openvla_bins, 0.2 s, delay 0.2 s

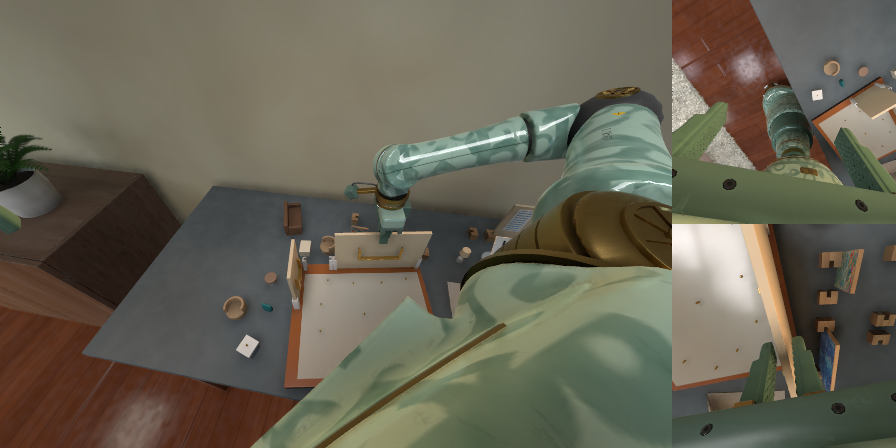R 118 28 605, 2 65 76, -2 -76 65, 18. L -371 25 208, 0 66 75, 76 -49 43, 110. Base. Head -41 49. Camera 644, 0 -66 -75

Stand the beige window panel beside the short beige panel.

155 108 119 127 132 134 48 128 128 128 128 128 128 255 128 128 128 128 128
